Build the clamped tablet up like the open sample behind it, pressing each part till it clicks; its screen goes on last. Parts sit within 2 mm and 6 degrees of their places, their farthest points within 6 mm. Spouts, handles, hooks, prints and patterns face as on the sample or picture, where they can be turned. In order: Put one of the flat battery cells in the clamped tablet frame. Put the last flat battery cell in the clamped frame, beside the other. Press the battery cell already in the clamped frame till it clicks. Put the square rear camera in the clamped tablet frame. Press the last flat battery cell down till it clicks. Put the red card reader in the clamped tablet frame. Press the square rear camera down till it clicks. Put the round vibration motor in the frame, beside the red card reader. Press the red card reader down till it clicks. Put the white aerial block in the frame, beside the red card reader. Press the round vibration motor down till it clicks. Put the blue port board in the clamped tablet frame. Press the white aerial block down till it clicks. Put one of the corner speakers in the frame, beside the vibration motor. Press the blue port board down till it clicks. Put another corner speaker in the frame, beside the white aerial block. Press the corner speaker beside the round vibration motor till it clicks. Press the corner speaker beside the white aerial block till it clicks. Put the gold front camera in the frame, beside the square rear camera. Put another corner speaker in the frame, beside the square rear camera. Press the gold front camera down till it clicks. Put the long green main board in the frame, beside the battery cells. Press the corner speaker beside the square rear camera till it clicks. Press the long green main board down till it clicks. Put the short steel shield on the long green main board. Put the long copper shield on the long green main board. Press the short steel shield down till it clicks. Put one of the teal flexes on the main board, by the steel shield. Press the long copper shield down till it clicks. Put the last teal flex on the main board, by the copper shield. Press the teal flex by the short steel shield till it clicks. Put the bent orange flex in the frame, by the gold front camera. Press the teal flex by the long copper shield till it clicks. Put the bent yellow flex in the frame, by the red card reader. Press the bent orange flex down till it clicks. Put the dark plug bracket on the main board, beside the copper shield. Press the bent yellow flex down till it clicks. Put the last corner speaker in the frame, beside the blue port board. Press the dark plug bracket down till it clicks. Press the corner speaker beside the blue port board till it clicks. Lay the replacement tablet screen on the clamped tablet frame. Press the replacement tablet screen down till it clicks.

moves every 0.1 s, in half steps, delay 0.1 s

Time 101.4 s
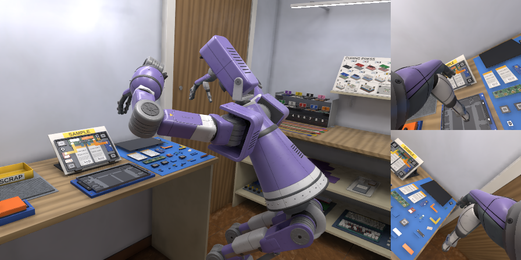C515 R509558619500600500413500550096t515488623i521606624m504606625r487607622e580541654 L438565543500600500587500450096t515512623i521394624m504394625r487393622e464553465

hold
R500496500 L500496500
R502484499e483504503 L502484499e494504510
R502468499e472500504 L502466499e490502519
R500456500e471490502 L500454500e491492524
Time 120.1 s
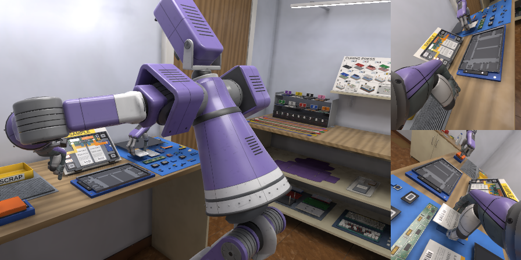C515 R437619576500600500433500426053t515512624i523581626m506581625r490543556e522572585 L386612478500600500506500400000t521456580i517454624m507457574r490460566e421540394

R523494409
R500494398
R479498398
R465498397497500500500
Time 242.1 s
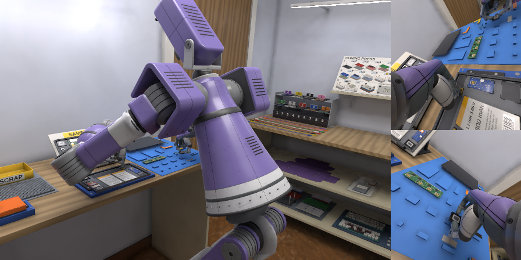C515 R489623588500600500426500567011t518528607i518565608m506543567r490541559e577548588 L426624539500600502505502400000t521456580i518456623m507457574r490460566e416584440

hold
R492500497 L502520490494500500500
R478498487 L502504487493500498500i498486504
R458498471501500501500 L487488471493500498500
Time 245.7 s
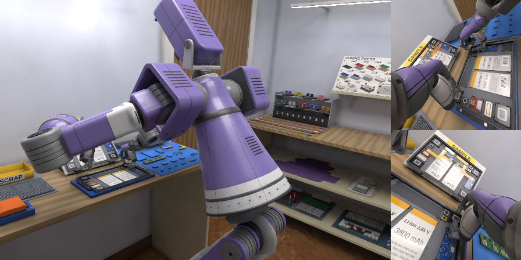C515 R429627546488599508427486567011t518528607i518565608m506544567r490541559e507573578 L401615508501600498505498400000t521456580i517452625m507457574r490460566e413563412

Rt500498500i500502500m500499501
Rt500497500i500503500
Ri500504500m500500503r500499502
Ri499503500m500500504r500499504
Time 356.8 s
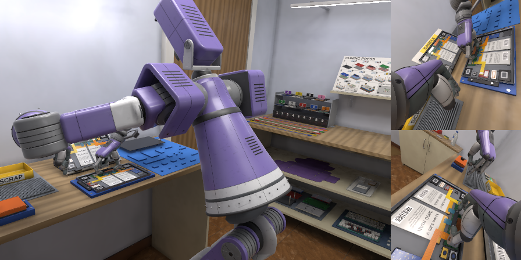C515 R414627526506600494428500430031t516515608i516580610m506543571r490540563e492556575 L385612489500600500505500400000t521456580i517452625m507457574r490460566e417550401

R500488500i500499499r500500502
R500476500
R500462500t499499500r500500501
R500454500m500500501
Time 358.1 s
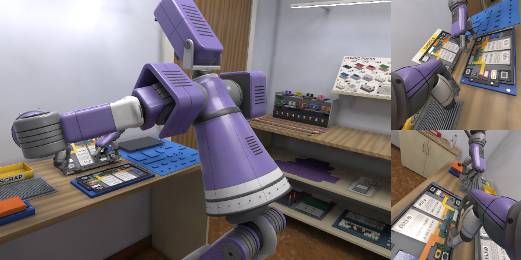C515 R414616526506600494428500430032t515514608i516579609m506543574r490540566e492549577 L385612489500600500505500400000t521456580i517452625m507457574r490460566e417550401

R500502506 B523481499
B522482499
B515488499
hold
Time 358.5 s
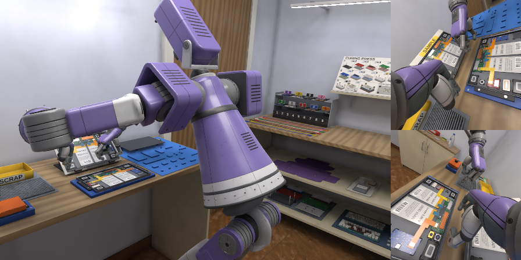C515 R413616538506600494428500430032t515514608i516579609m506543574r490540566e491549587 L384612501500600500505500400000t521456580i517452625m507457574r490460566e415550410

hold
hold
hold
hold
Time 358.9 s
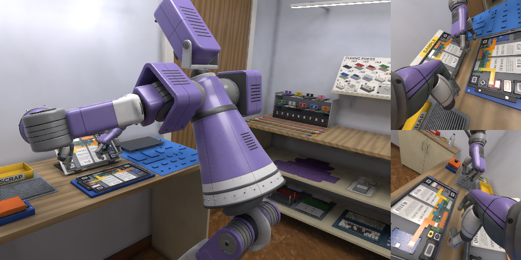C515 R413616537506600494428500430032t515514608i516579609m506543574r490540566e491550588 L384612501500600500505500400000t521456580i517452625m507457574r490460566e415550412

R500500500
hold
hold
hold
R513502515500502500500t501504498i500497499 L514502512
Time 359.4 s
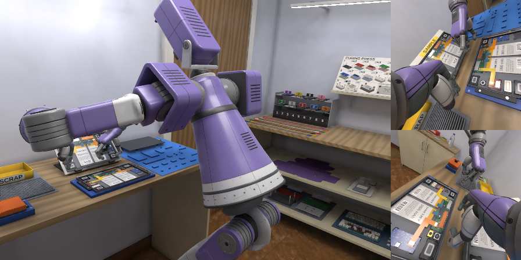C515 R413616537506600494428500430032t515514608i516579609m506543574r490540566e491549588 L384612501500600500505500400000t521456580i517452625m507457574r490460566e415550412

R530502530500506500500t500502500i500498500 L530504524
R548504548500518500500t500502500i500499500m500500498r500500499 L550508541
R559504560501530501500t500502499i500498499m500501500r500500501 L564510553
R569506567501538501500m500500499r500500499e579466552 L577514562
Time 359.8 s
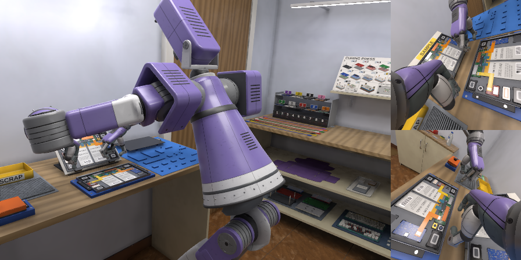C515 R418616543505600494425500434029t516516608i516577608m506543574r490540566e497549593 L389613505500600500505500400000t521456580i517452625m507457574r490460566e414552413

R567506566500538500500m500500499r500500498 L579514564
R567506566500536500500m500500501r499500500 L575512562
R569506570501538499500m500500501r500500501 L569510559
R563504573503538500500 L554508545
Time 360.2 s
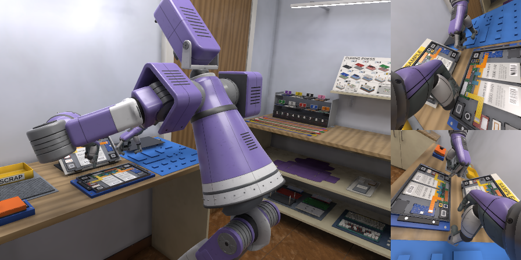C515 R432617557503600494410500457026t516518606i516575607m506543573r490540564e514543603 L405616518500600500505500400000t521456580i517452625m507457574r490460566e412561420

R554506578501540499500 L538508530
R538506584500538500500e567500512 L519504515
R525506591501538499500
R515504594503538500500
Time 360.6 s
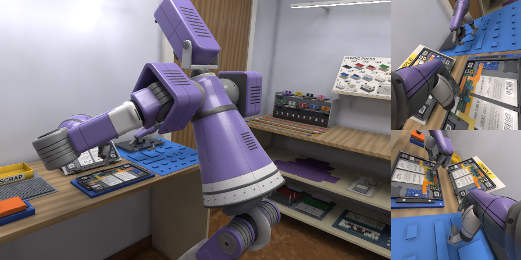C515 R443618573501600494401500483026t516518606i516575607m506543574r490540566e531544607 L413617525500600500505500400000t521456580i517452625m507457574r490460566e412567427

R509504594503538500500
R506504597503538500500
R505504595501538499500 L500500500
R505506598501540499500e508498500
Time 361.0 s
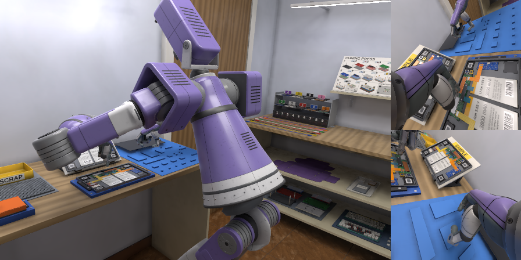C515 R445619592499600495400500510026t516518606i516575607m506543574r490540566e538544608 L413617525500600500505500400000t521456580i517452625m507457574r490460566e412567427

R505504595503538500500
R504502594503538500500
R506506597503538500500
R505504595501538499500
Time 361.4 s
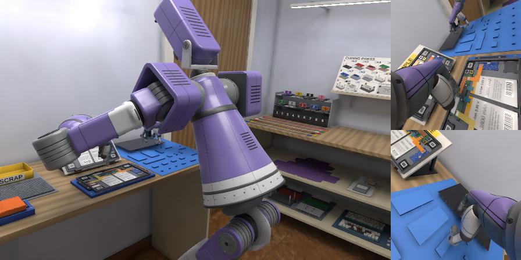C515 R446620612499600497407500537026t516518606i516575607m506543574r490540566e540545608 L413617525500600500505500400000t521456580i517452625m507457574r490460566e412567427

R506504594501538499500 L500500500500498500500
R504504594504538499500
R505506595504538499500e476502497
R505504595501540499500e468502497
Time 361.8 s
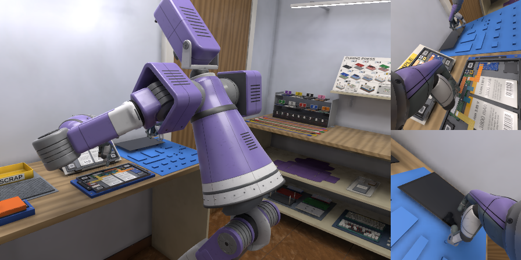C515 R447621629499600497419501558026t516518606i516575607m506543574r490540566e538547607 L413617525500600500506500400000t521456580i517452625m507457574r490460566e412567427

R505502595501538499500e461504495
R505504592503538497500
R504502588504536499500
R503504572503530500500
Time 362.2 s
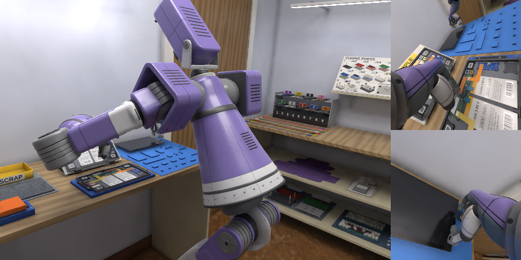C515 R449622649499600499437501578026t516518606i516575607m506543574r490540566e530547606 L413617525500600500506500400000t521456580i517452625m507457574r490460566e412567427

R501502552501520499500
R501502526501510499500
hold
hold
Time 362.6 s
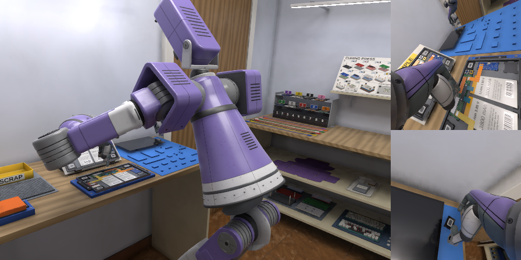C515 R449622663500600499454501589026t516518606i516575607m506543574r490540566e522550604 L413617525500600500506500400000t521456580i517452625m507457574r490460566e412567427

hold
R500510500 L500506500
R499520499 L501514499
R499530499 L501520499500502500500
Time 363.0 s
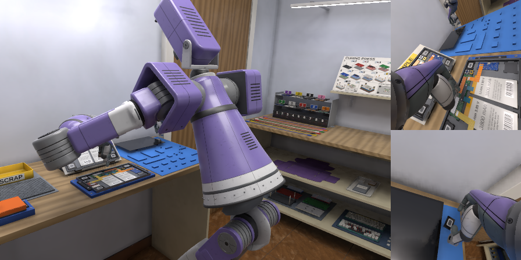C515 R449623663500600500454500589026t516518606i516575607m506543574r490540566e522550604 L413617525500600500506500400000t521456580i517452625m507457574r490460566e412567427

R499532499 L501522499
R501528499 L501518499
R500522497 L501512499
L500506500
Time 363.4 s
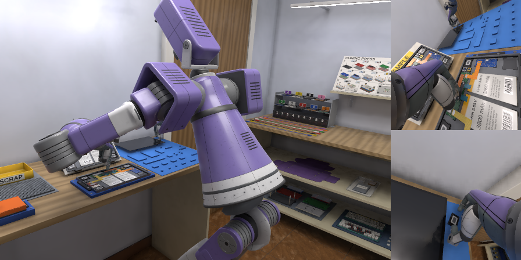C515 R449629663500600500454500589026t516518606i516575607m506543574r490540566e520554603 L414621525500600500505500400000t521456580i517452625m507457574r490460566e413569426

hold
hold
Rt500502500i500498500
Rt501505500i501495500
hold
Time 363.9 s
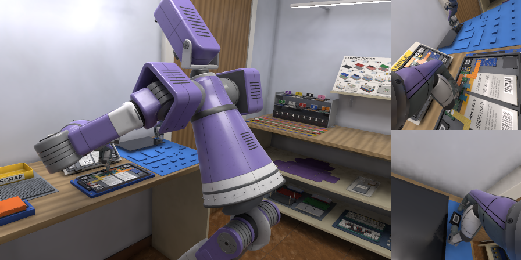C515 R449630662500600500454500589025t516519606i516575607m506543574r490540566e520555603 L414622525500600500505500400000t521456580i517452625m507457574r490460566e413569426

Ri501495500
Ri500496501
Ri500496501
Rt500503500i500495500
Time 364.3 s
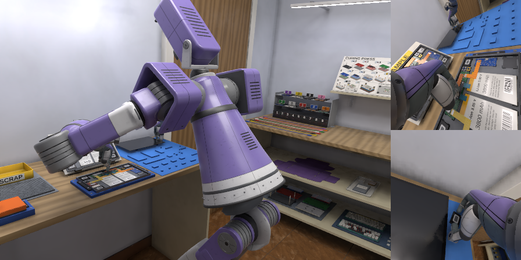C515 R449630662500600500454500589018t517523606i517569607m506543574r490540566e520555603 L414622525500600500505500400000t521456580i517452625m507457574r490460566e413569426

Rt500500499i500499499
Rt500502499i501497498m500500498r500500498
Rm500500497r500500497
Rt500503499i501496498m500500497
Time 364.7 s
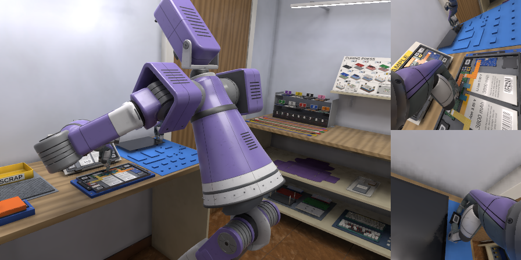C515 R449630662500600500454500589017t517523606i517568608m506543574r490540565e520555603 L414622525500600500505500400000t521456580i517452625m507457574r490460566e413569426

R500498500m500500497r500500497 L500504500
R500494500 L500510500
R499488501i500495499m500500497r500500497 L500514500
R499484501 L500518497
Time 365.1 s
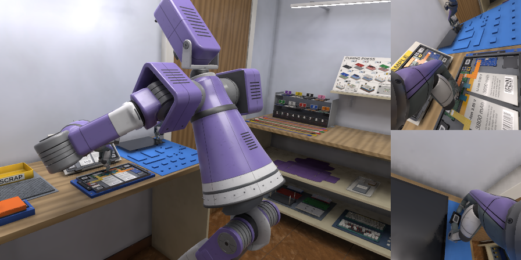C515 R449630662500600500454500589017t517524607i517568608m506544570r490541561e520554603 L414623525500600501505501400000t521456580i517453624m507457574r490460566e413569426

R500482500 L502522496499500499500
R500482500i501495498m500501498r500501499 L502526496
R500482500500498500500 L503528494
R499486501 L502530493
